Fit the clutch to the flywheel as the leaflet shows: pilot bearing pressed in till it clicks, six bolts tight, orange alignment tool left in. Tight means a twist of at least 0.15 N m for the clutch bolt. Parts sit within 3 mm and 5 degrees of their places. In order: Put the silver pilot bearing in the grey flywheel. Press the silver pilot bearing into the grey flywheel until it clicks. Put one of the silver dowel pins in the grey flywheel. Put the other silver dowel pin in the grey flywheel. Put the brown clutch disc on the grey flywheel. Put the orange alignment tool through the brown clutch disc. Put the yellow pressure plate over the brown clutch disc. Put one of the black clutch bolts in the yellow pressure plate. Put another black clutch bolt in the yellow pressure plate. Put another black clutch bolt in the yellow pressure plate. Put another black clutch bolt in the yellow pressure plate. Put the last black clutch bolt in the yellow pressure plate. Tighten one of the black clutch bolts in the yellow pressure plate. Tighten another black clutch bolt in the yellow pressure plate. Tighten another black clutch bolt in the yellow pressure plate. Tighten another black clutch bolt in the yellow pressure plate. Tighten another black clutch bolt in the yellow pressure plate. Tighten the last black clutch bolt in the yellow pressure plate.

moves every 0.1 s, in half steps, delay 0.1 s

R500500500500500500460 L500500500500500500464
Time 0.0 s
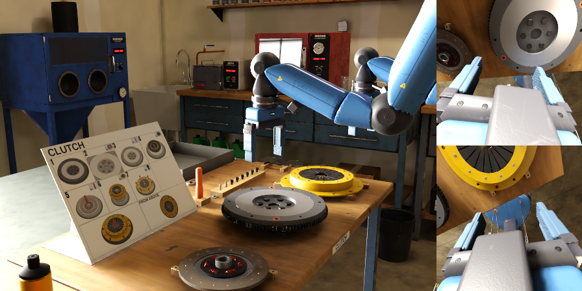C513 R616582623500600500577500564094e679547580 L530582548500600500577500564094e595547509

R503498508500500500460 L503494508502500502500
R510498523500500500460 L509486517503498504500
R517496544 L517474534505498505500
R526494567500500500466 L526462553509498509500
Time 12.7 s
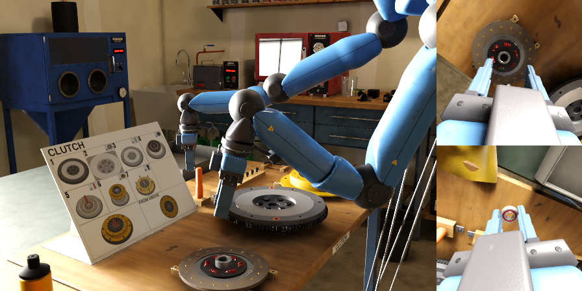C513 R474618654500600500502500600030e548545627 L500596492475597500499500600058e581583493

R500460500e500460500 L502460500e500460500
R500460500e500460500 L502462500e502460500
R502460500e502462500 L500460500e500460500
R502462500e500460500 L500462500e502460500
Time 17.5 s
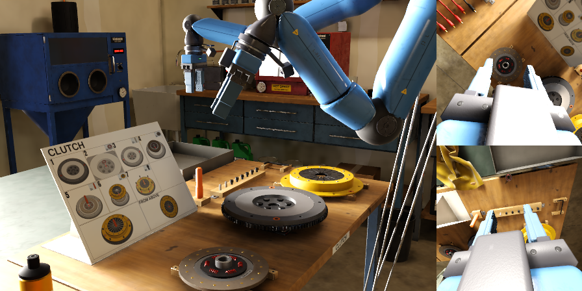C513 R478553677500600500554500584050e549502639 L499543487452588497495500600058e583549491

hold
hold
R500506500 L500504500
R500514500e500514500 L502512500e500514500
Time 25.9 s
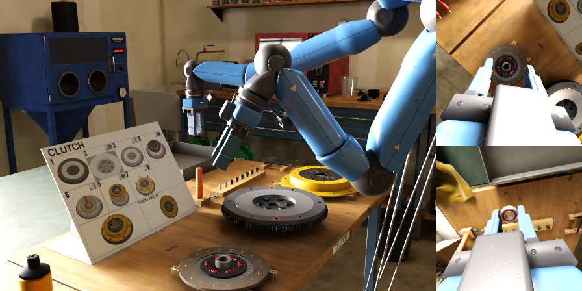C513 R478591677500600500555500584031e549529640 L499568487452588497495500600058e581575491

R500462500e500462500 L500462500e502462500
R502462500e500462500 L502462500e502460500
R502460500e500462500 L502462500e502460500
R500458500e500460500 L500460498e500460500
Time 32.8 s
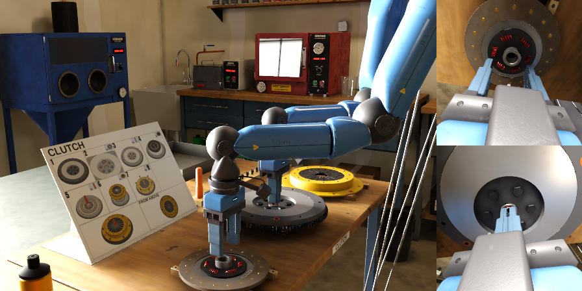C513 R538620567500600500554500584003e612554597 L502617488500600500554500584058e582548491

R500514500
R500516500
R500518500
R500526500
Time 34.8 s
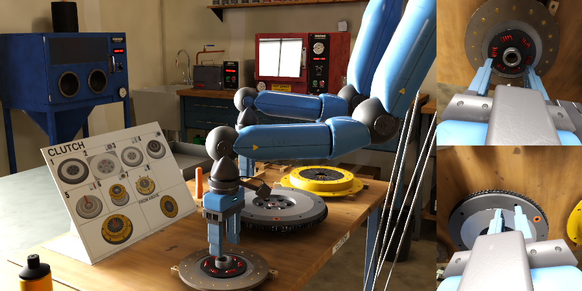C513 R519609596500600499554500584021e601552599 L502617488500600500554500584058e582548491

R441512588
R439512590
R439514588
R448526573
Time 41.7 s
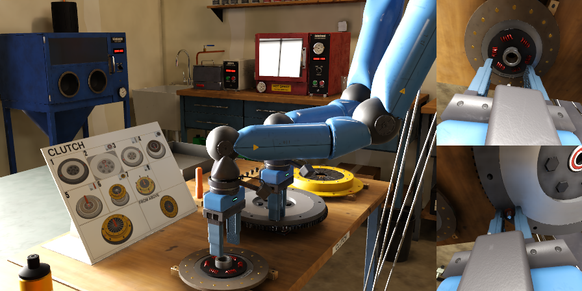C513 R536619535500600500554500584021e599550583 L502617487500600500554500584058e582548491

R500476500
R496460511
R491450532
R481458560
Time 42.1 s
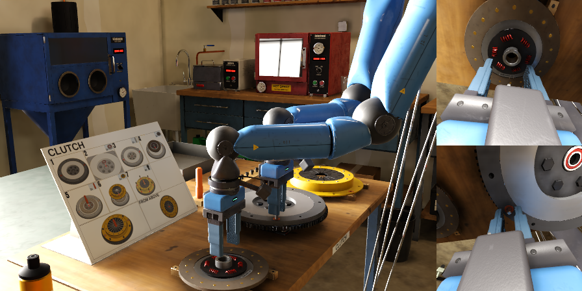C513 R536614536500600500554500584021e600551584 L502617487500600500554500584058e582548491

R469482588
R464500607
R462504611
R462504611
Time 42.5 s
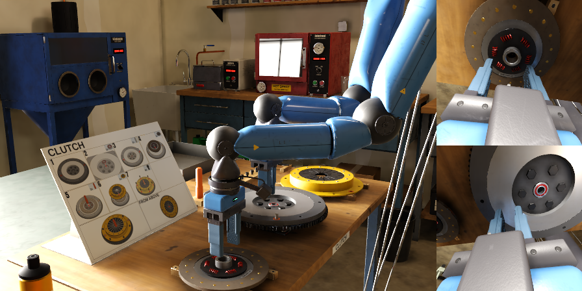C513 R530609553500600500554500584021e602552590 L503617487500600500554500584058e582548491

R462502611
R462502611
R462502611
R460502611
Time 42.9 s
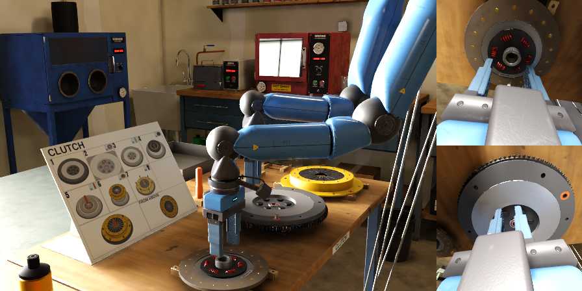C513 R523609578500600499554501584021e601552596 L502617488500600500554500584058e582548491

R460504611
R460504611
R460502611
R462508609
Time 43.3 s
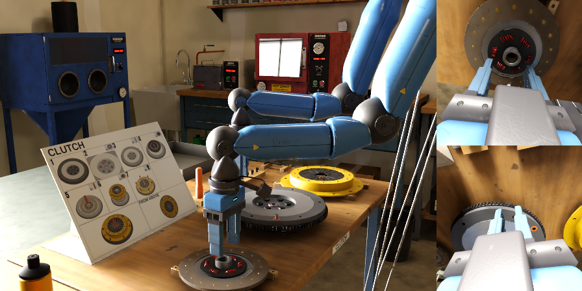C513 R515610602500600499554501584021e595551601 L502617488500600500554500584058e582548491

R465518602
R468530594
R470538583
R477540562
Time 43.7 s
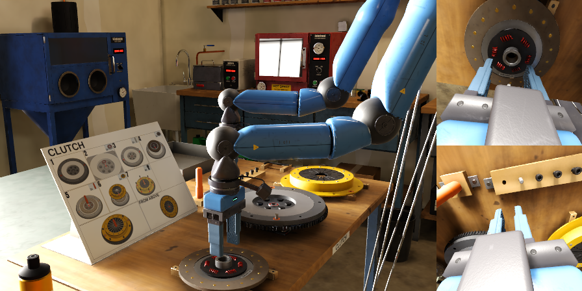C513 R508614625500600499554500584021e586547609 L502617488500600500554500584058e582548491

R487536534
R496526511
hold
hold
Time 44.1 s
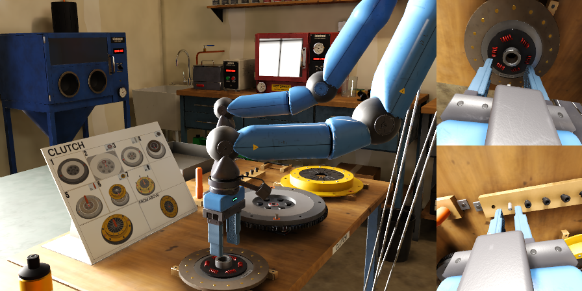C513 R505622634500600500554500584021e580543613 L502617488500600500554500584058e582548491

R502500500
hold
hold
R500510502
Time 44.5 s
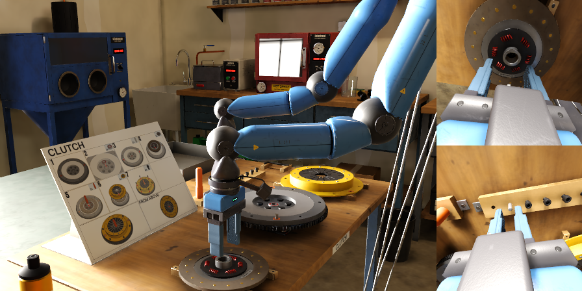C513 R505622634500600500554500584021e580544613 L503617488500600500554500584058e582548491

R501522504
R501526504
R500522500
R500512500
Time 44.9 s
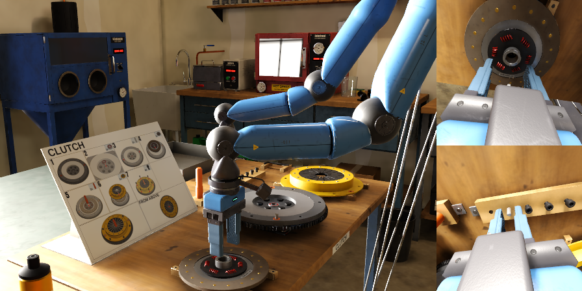C513 R505627635500600500554500584021e578543613 L502617488500600500554500584058e582548491

hold
hold
R502498500500500500478
hold
R500500500
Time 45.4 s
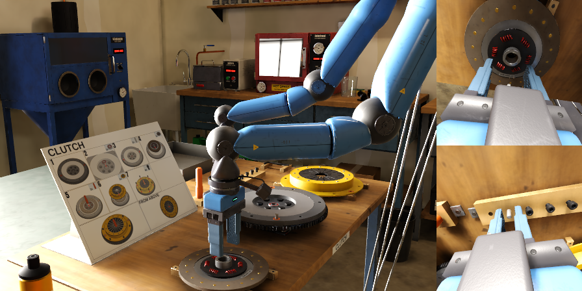C513 R505628635500600500554500584021e578542614 L502617488500600500554500584058e582548491

hold
hold
hold
hold
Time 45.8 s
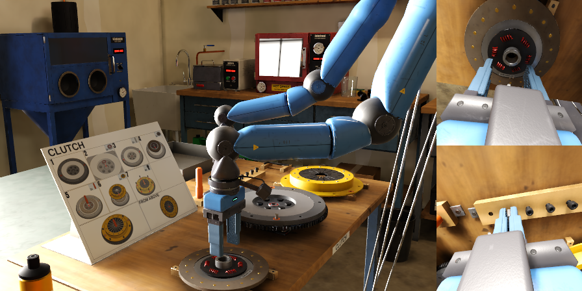C513 R505628635500600500554500584006e578542614 L502617488500600500554500584058e582548491

hold
R500484500
R502464498
R512442488
R526426474
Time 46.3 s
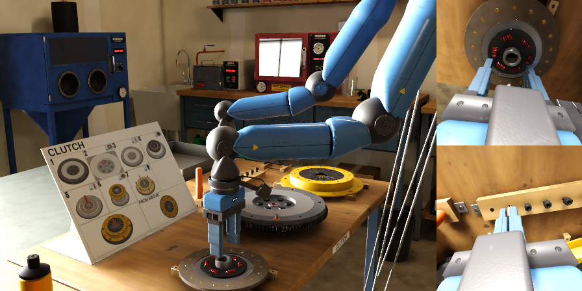C513 R505622634500600500554500584006e579543613 L502617488500600500554500584058e582548491

R544422457
R560430444
R574458430
R581484423
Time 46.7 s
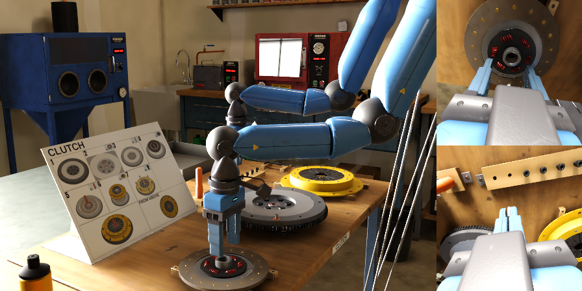C513 R516607624499600500554500584006e592550608 L502617488500600500554500584058e582548491

R585500418
R585506420
R578510425
R565514437
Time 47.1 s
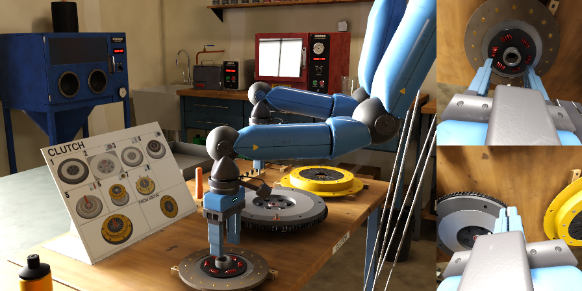C513 R533607606500600501554500584006e611554602 L502617488500600500554500584058e582548491

R541524461
R516532485
R502522498
hold
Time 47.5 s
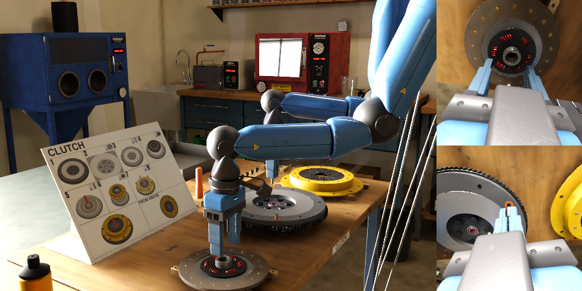C513 R541612599500600500554500584006e620555601 L503617487500600500554500584058e582548491

hold
hold
hold
hold
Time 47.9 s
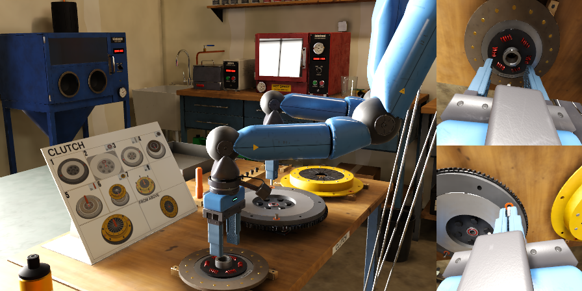C513 R540612599500600500554500584006e620555601 L502617488500600500554500584058e582548491

R502506500
R502514498
R502518498
R500518500
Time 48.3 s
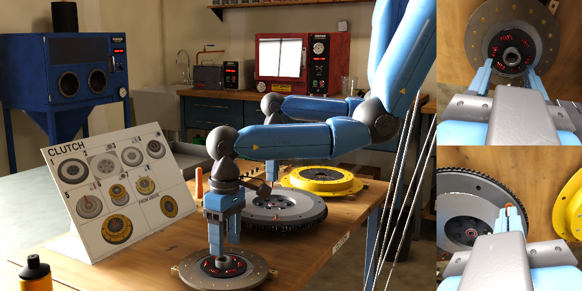C513 R540614599500600500554500584006e621555601 L502617488500600500554500584058e582548491

R502522500
R502520500
R502512500
hold
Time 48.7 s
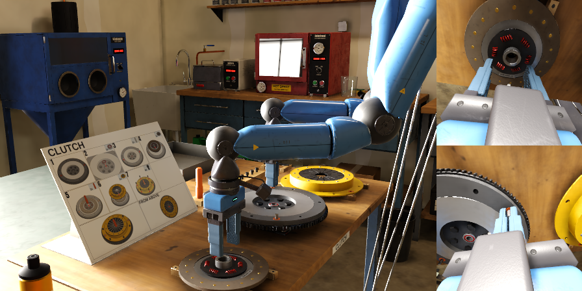C513 R540618599500600500554500584006e621555601 L502617488500600500554500584058e582548491

hold
R502500500500500500515
hold
hold
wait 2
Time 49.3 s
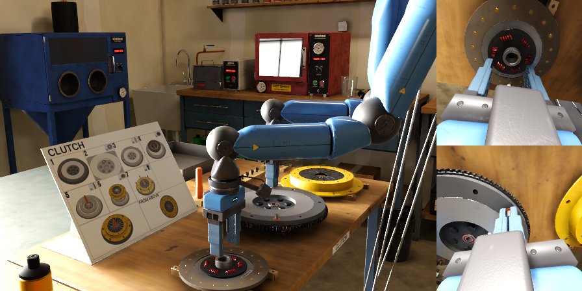C513 R540618599500600500554500584010e621555601 L502617488500600500554500584058e582548491

R500500500
R500498500 L500500500500500500492
R498486500 L499508504
R498470500500500500518 L497518509
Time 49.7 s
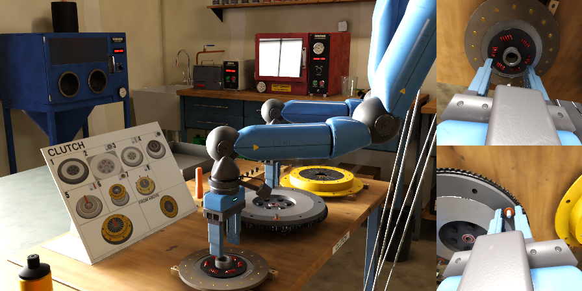C513 R541618599500600500554500584021e621555601 L502618488500600500554500584058e582548491

R488452502 L495528509
R474440502 L495532509
R446448506 L497528505
R420466508 L498520500
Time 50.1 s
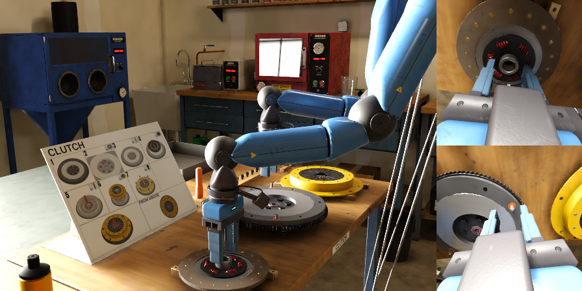C513 R538609599499600500554500584039e618555601 L502623489500600500554500584050e580547492

R408476510500496498500 L500512500
R404482510500492500500
R404488510500486500500
R406492510500482500500
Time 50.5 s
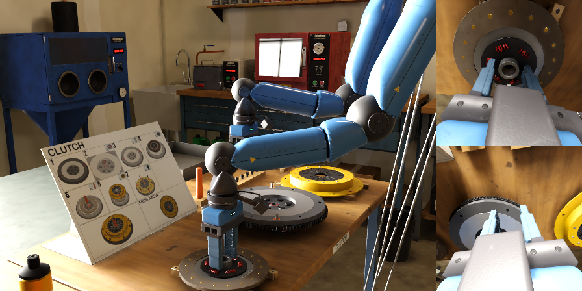C513 R516603602500600500550500586039e599552601 L501626490500600500554500584050e579547492

R406496510500480502500
R406498510500478502500
R410498510500478502500
R418498508500482502500
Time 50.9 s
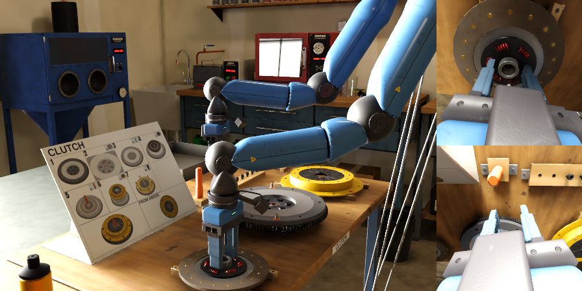C513 R496602605500600500536500593039e578543602 L502626490500600500554500584050e579547492

R438498505500486502500
R462498504500490500500
R484498502
R496498501
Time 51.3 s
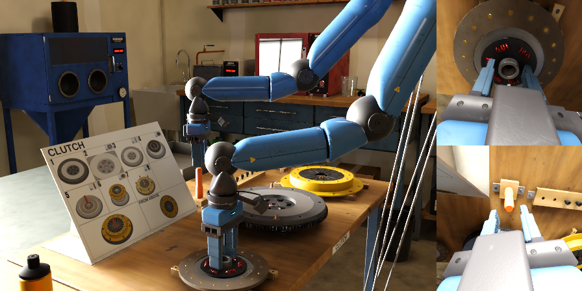C513 R484602606501600500527500596039e564534603 L501626490500600500554500584050e579547492

R500500500500500502500
hold
L500500500500500500460
L500500500500500500460
L500498500500500500460
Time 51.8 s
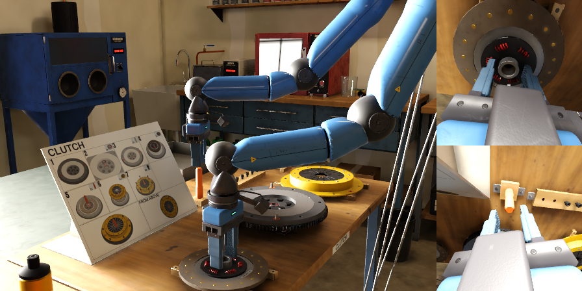C513 R484602606500600500527500596039e563533603 L502626490500600500554500584050e579547492

hold
R502498500
L502500500500500500463
hold
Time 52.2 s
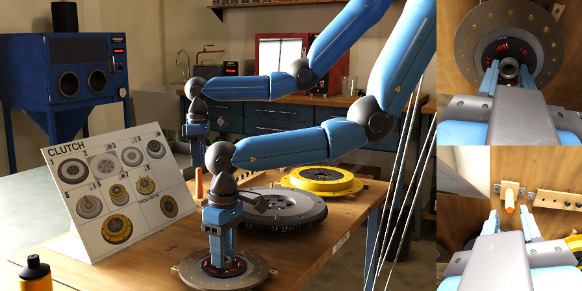C513 R484602606500600500527500596039e563533603 L502626489500600500554500584037e579547492

hold
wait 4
L500486500
L500468500
L496438501
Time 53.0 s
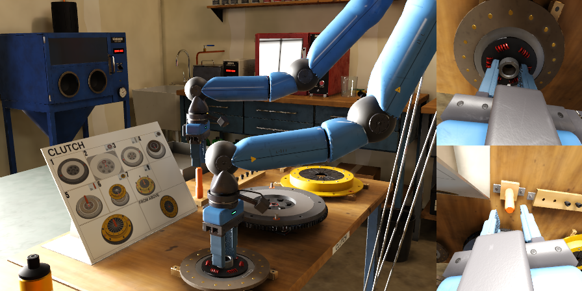C513 R484602606500600500527500596039e563533603 L502625489501600500554499584037e579547492

L501420504
L510414525
L522426549
L531454574
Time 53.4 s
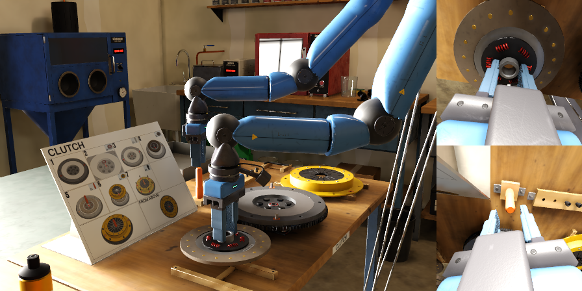C513 R483602606500600500527500596039e563533603 L503610493500600500554500584037e583549493

L540482591
L543492597500502500500
L543494597
L543494597
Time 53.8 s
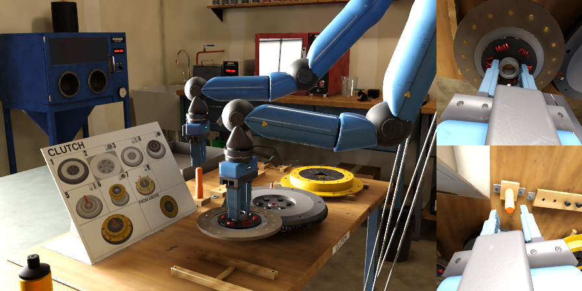C513 R484602606500600500527500596039e563533603 L512607512500600500554500584037e590551497

L543494597
L543492597
L543492597
L543492597
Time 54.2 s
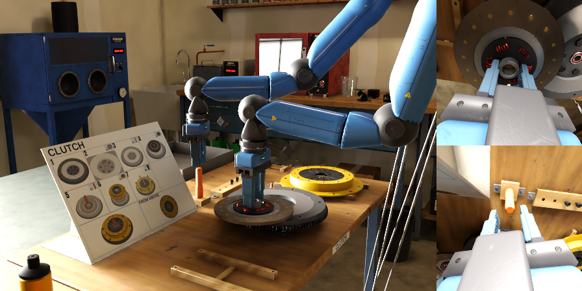C513 R484602606500600500527500596039e563533603 L522607533500600500554500584037e596552501

L543492597
L543492597
L541494595
L538498589
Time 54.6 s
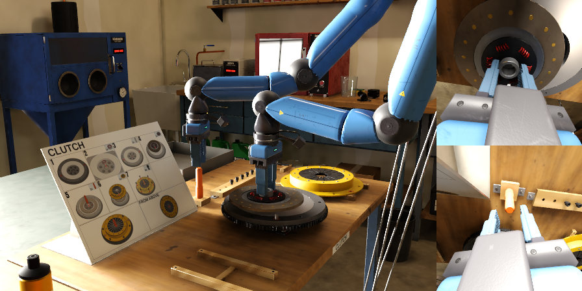C513 R484602606500600500527500596039e563533603 L532607553500600500554500584037e597552506

L534502578
L521512547
L507518517
L500512502
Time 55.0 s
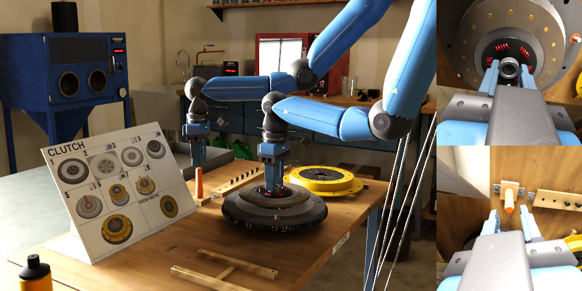C513 R484602606500600500527500596039e563533603 L539610566500600500555500584037e597551511

hold
L500494500
hold
hold
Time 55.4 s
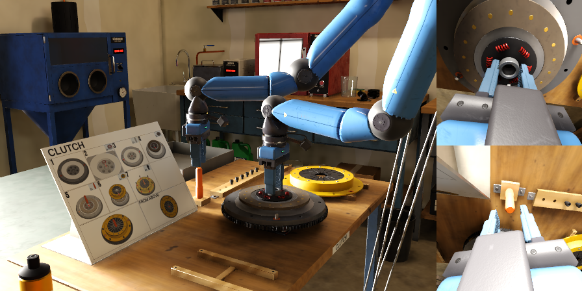C513 R484602606500600500527500596039e563533603 L538612566500600500555500584037e597551511

hold
L502492502
hold
hold
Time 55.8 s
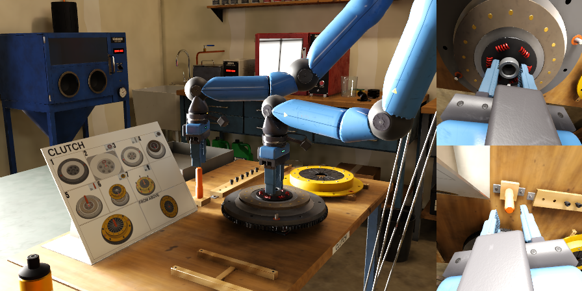C513 R484602606500600500527500596039e563533603 L538612567500600500555500584037e597551511

hold
L500500502
L500508502
L502510502
L502508500
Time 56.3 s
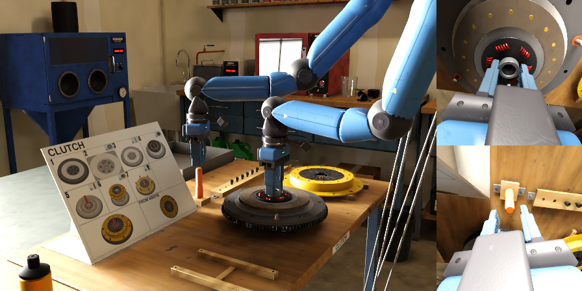C513 R484602606500600500527500596039e563533603 L538613567500600500555500584037e596551512

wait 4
L500496500
hold
hold
L502502500500500500513
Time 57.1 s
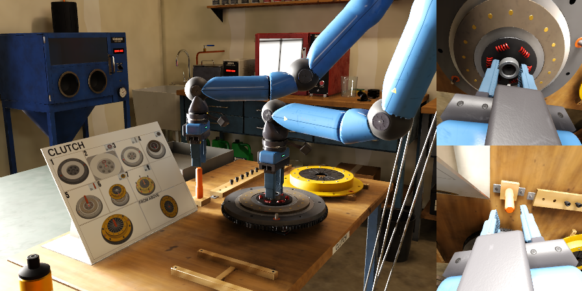C513 R484602606500600500527500596039e563533603 L538615567500600500555500584037e596551512

hold
hold
hold
hold
L500500498
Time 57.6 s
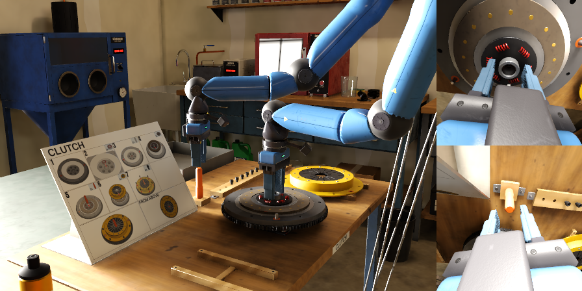C513 R484602606500600500527500596039e563533603 L539615567500600500555500584050e596551512

R500504500 L500490498
R500516502 L502476500
R498530502 L501458494500500500510
R498542500 L497440480
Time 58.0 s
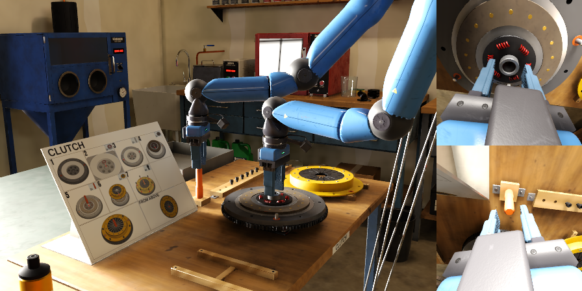C513 R484605606500600500527500596039e563533603 L539612567500600500555500584057e596551512

R500544500 L491444453
R500536500 L486464419
R500520500500500502460 L480480396
R500506498 L479486386
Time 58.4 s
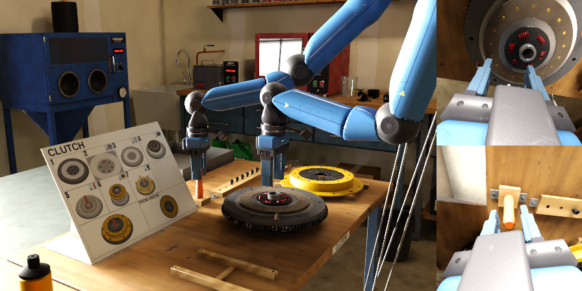C513 R483613607500600500527500596039e560530603 L536602554500600500555500584060e599552507

R502502498500500500500 L481488386
L481488388
L479488388
L479488386
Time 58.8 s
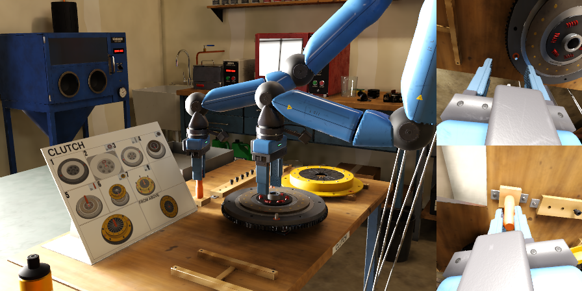C513 R483614606500600500527500596020e559530603 L531599529500600501555499584060e603554499

L480488392
L481490400
L486492419
L490494445
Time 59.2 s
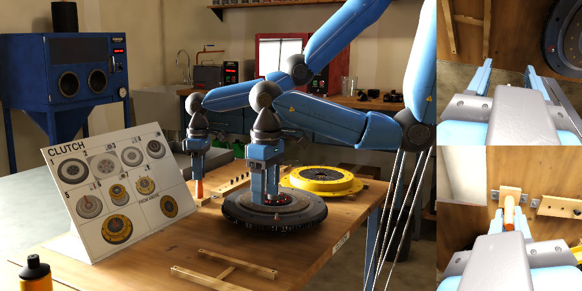C513 R483614606500600500527500596020e560530603 L526596507500600501554499584060e603554495

L493496469
L498498486
hold
hold
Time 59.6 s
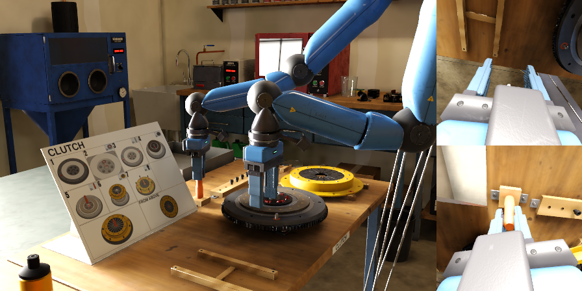C513 R483614606500600500527500596020e560530603 L525596501500600500555500584060e602554494

hold
R500482502
R504464499
R520446487
R539434474 L500498500
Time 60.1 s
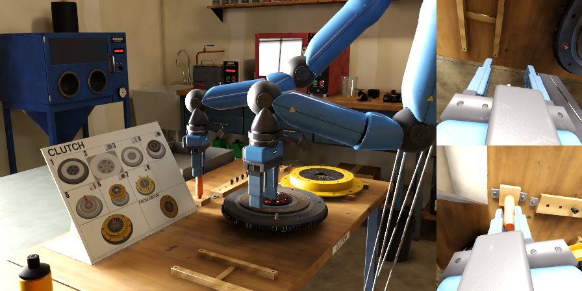C513 R484610606500600500527500596020e562532603 L524596501500600500555500584060e602554494

R559430461
R573436450
R584452443
R588468440
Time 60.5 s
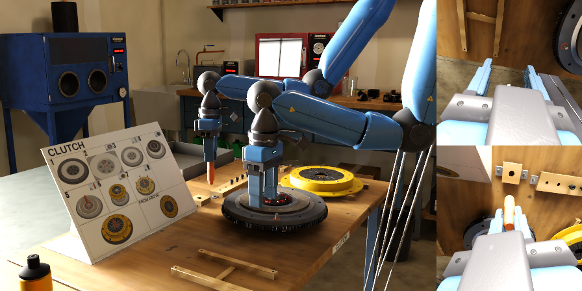C513 R495596598499600500527500596020e576542600 L524596501500600500555500584060e602554494

R590484438
R592496438
R594502437
R594502437
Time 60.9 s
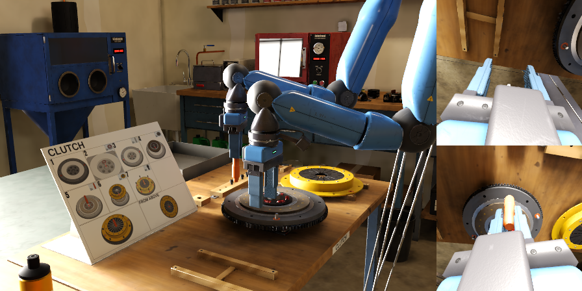C513 R512591586499600500527500596020e592550596 L524596501500600500555500584060e602554494

R590502438
R580502443
R562502458
R540502472
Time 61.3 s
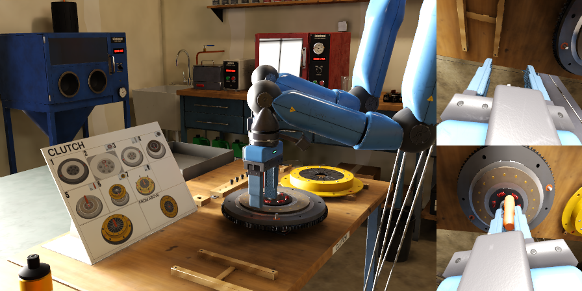C513 R533592571499600500527500596020e607553596 L525595501500600500555500584060e602554494

R518502485
R505500495
hold
R500500500
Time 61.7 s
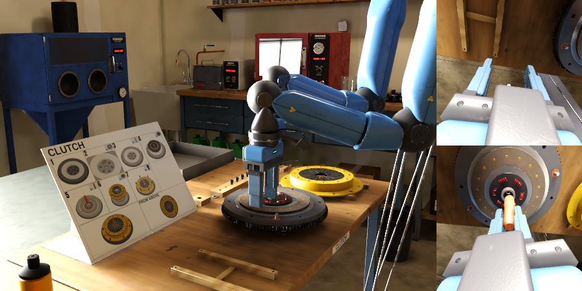C513 R539592567500600500527500596020e610554596 L524596501500600500555500584060e602554494

R500502500
R500510498
R499520496
R500526498
